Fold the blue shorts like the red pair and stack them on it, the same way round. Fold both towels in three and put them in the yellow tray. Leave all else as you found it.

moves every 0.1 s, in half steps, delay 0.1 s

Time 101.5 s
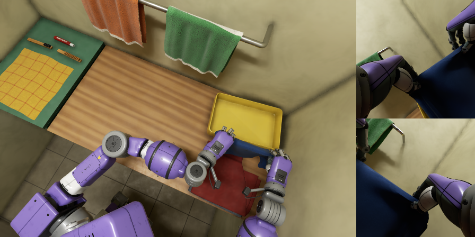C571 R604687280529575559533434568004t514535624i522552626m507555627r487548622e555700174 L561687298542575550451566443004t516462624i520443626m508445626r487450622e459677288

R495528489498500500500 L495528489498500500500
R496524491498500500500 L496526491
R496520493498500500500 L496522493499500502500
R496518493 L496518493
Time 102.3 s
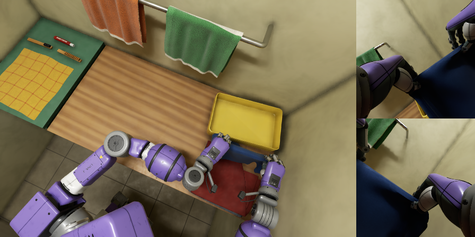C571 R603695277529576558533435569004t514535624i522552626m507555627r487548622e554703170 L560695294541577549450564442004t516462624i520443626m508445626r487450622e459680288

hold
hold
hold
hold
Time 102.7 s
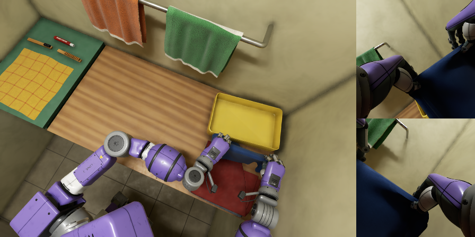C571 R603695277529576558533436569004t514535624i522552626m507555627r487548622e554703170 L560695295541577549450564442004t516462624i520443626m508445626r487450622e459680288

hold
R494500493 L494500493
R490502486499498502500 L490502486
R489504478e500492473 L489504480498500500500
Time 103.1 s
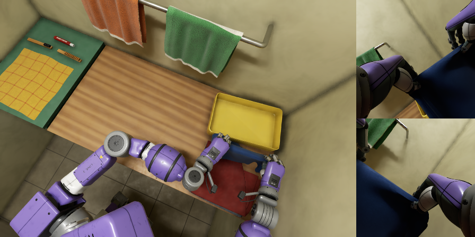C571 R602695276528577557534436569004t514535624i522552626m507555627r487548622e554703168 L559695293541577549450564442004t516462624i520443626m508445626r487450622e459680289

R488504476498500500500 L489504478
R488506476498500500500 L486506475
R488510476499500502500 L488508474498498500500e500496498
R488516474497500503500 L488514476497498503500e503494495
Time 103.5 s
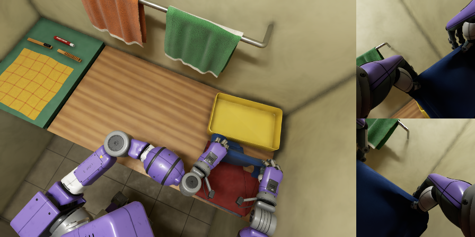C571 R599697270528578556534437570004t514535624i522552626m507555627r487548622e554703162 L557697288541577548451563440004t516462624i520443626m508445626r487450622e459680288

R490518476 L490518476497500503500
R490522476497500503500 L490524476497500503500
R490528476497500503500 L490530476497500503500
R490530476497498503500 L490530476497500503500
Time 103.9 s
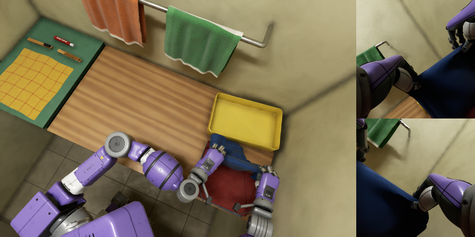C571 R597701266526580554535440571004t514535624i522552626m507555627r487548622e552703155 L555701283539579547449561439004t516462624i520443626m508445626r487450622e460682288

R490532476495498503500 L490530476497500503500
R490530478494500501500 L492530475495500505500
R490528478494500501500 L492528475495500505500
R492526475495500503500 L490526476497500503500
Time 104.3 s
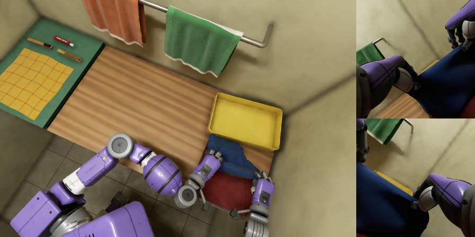C571 R595708260525582551536443574004t514535624i522552626m507555627r487548622e551703149 L553708277537582544448557437004t516462624i520443626m508445626r487450622e462685287

R492526477497500503500 L490526478497500503500
R491526480497500503500 L493524479497500503500e505506495
R491524482495500503500 L493522481497500503500e505506495
R492522483 L491522482497500503500e505508495
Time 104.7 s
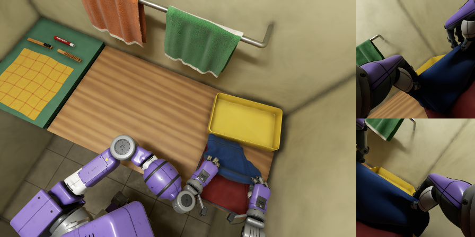C571 R593714255523584548537446576004t514535624i522552626m507555627r487548622e549702144 L551714272535584542446555436004t516462624i520443626m508445626r487450622e463687286

R494520483496500501500 L492522483497500503500
R494516485496500501500 L495518487497500503500
R495516489 L495514489497500503500
R499508494498498500500 L498508492
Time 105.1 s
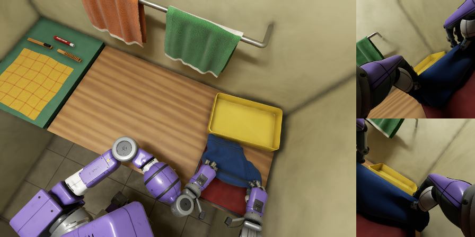C571 R592718251523586546538448577004t514535624i522552626m507555627r487548622e548702141 L549718269533586540445552434004t516462624i520443626m508445626r487450622e464690285

R500502498
hold
hold
hold
R499504494 L497504495
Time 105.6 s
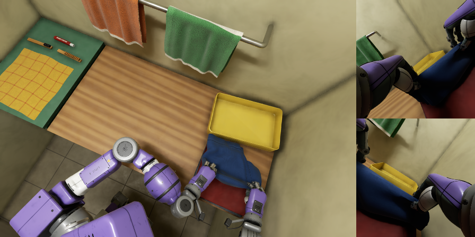C571 R592719251522586546537449577004t514535624i522552626m507555627r487548622e548701141 L549719268533586539445552434004t516463624i520443626m508445626r487450622e464690285

R495510487499502502500 L495510489498500500500
R494516483 L494516483
R493518481498500500500 L493518481499500502500
R493520479496500501500 L493518479497500503500
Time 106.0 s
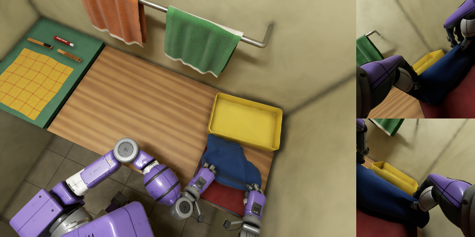C571 R591721248522587545538450578004t514534624i522552626m507555627r487548622e546700137 L548721265533586539445551434004t516463624i520443626m508445626r487450622e465692283

R490522476 L490520478497500503500
R490524474497500503500 L490522474497500503500
R490522474 L490522474497500503500e508506490
R490522474496500501500 L490522474
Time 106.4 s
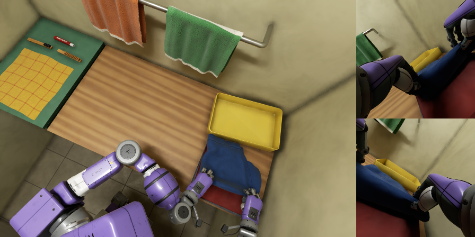C571 R589726243521588543539452579004t514534624i522552626m507555627r487548622e543698132 L546726260531588536444548433004t516463624i520443626m508445626r487450622e466694281

R490522474496500501500 L490522474499500502500
R490522474 L490522474497500503500
R490520474497500503500 L490520474
R490518476 L490518476499500502500
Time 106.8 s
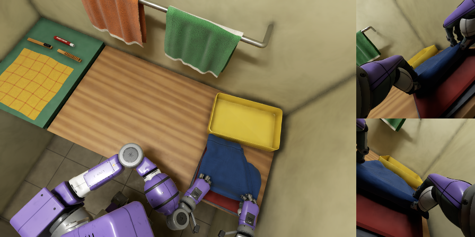C571 R586731237520589541540454580004t514534624i522552626m507555627r487548622e540695128 L544731254529589535443545432004t516463624i520443626m508445626r487450622e468697279

R491516480498500500500 L491518480
R491516482498500500500 L493516481498500500500
R492512485 L494512485498500500500
R498506490498500500500 L496506491
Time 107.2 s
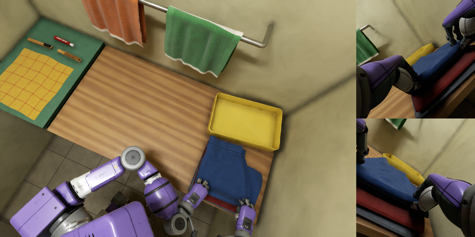C571 R584735232519590540540456580004t514534624i522552626m507554627r487548622e538692125 L542735250529590534442545431004t516463624i520443626m508445626r487450622e469699277

hold
hold
hold
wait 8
R497502497 L500500498499502502500
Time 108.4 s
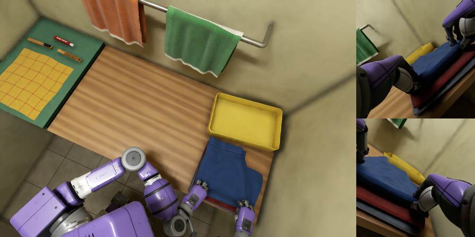C571 R584735232519590539540456581004t514534624i522552626m507554627r487548622e538692125 L542735249529590534442544431004t516463624i520443626m508445626r487450622e469700277

R494502493502502500500 L497502497
R493502489 L496502493498504500500
R493502487502502500500 L496502493499504502500
R493502487502502500500 L494500493497504503500
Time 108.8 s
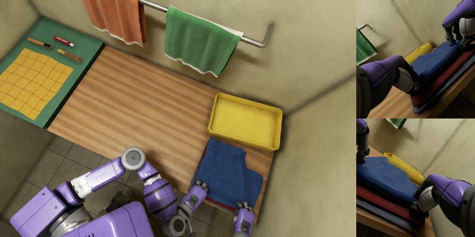C571 R583735230520589541541455579004t514534624i522552626m507554627r487549622e537690123 L541735248528590532440543432004t516463624i520443626m508445626r487450622e469700277

R493502487502502500500 L494500493497504503500e497494505
R493504489502502500500 L497502495499504502500
R494504491 L497502495
L497502497498502500500
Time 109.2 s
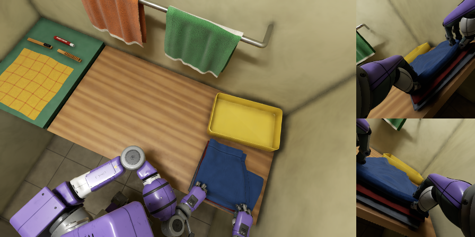C571 R582736228521588542542453578004t514534624i522552626m507555627r487549622e535688121 L540736247527591530438541433004t516463624i520443626m508445626r487450622e469699278

L500500498
hold
hold
R500502500500502500500t505537483i497477489m498487493r500500499 Lt504465482i499521490m497512494r501500500
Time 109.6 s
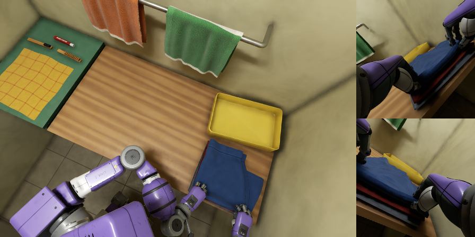C571 R582736228521588542542453578004t514534624i522552626m507555627r487549622e535688121 L540736246528592529437540433004t516463624i520443626m508445626r487450622e469699278

Rt503519493i499493496m497498496r500508500 Lt501483492i500508495m497502497r500491501
Rt501496499i499512500m498513499r500518500 Lt499507499i499491499m498487499r500484500
Rt501485500i499519500m499517499r500520500 Lt499517500i499484500m500487499r500482500
Rt501483500i499520499m500516499r501514499 Lt499519501i499484500m500483500r501488499
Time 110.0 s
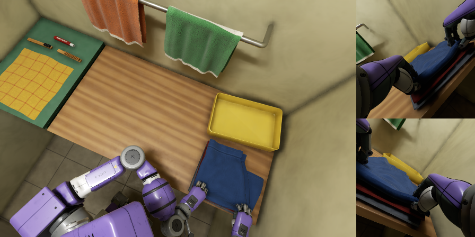C571 R582736227522588541542453578019t515530624i521563626m504566626r487565622e535689121 L540736246528592529437540433019t516469623i521435625m504435625r487436622e469699278

Ri500513499m500509500r501509499 Li500490500m500491500r500490499
Rt500497500i500504499m500502500 Lt500504500i500498500
Ri500499500 Lr500497500
Lt500499500
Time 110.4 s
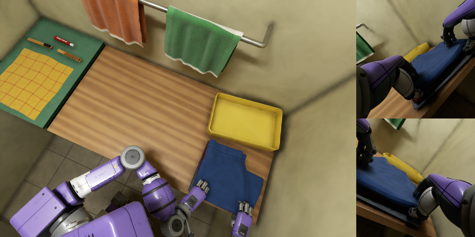C571 R582736228522588541542453578039t515520624i521573625m504573625r488574621e535689121 L540736246528592529437540433039t515480624i521427625m504426625r488426622e469699278

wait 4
R500498498
R500496498 L500498498
R500496498 L499496496
R500498498
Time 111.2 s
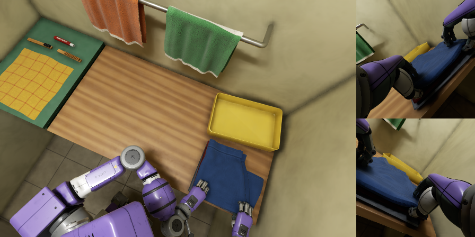C571 R582735227522588541542453578038t515520624i521573625m504573625r488574621e535688121 L540735246528592529437540433039t515480624i521427625m504426625r488426622e469699278

R499498496 L500498498
L498498499
R498496499 L498496499
hold
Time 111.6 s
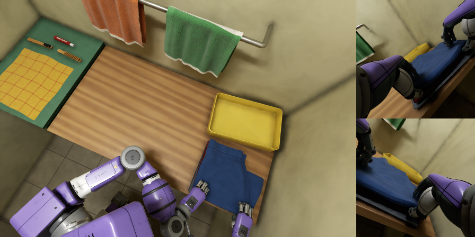C571 R581735227522588541542453578038t515520624i521573625m504573625r488574621e534688120 L540735246528592529437540433039t515480624i521427625m504426625r488426622e469699278

hold
L500500500
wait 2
R500486500498500500500 L500486500
R500472500496498501500 L498472500499500502500
R498464499496498501500 L494464501497500503500e499464504
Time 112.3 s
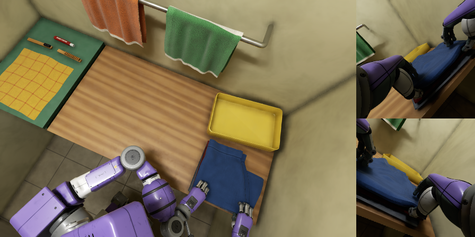C571 R581732227521589541542454578038t515520624i521573625m504573625r488574621e534686120 L540732245527592529437540433039t515480624i521427625m504426625r488426622e469698278

R496458501494500501500 L493458504497500503500e496448507
R494456508493500504500 L492456508495500505500e492444508
R495456512491500504500 L488456511495500505500e488448511
R494456516491500504500 L486456518495500505500e481446517
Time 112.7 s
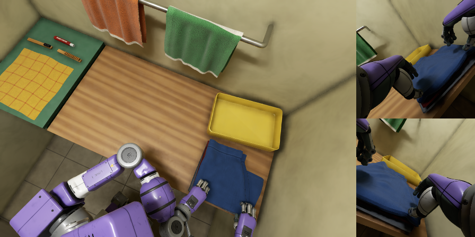C571 R580723227520591536543459581038t515520624i521573625m504573625r488574621e535686121 L538723247524593526436536432039t515480624i521427625m504426625r488426622e467686280

R491456523491500506500e513510509 L481456523495500505500e474442521
R490458527491500506500e533532535 L478458530495500505500e471444526
R489466531489500505500e540552546 L477464532495500505500e463452525
R492462535490500502500e540542554 L476466537495500505500e461464528
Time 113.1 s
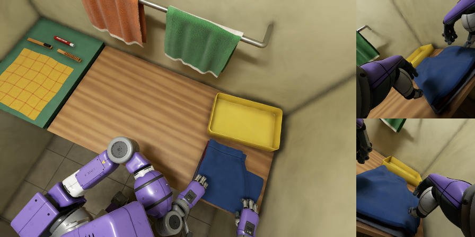C571 R578715232515594530544467583038t515520624i521573625m504573625r488574621e541693128 L533714252521595523435531431039t515480624i521427625m504426625r488426622e460674285

R492472533491500504500 L475472535495500503500
R491476531493500504500 L477478532495500503500
R492482527495500503500 L482482529
R496490515 L490490517499498502500
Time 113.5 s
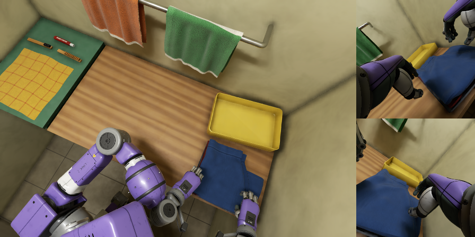C571 R576709239513596523545473585038t515520624i521573625m504573625r488574621e547699140 L528708259518596519434527430039t515480624i521427625m504426625r488426622e453672291

hold
hold
hold
R493494506503502497500t500497500i500503500m500503500r500503500 L497496513503502497500t500503500i500496500m500497500r500496500
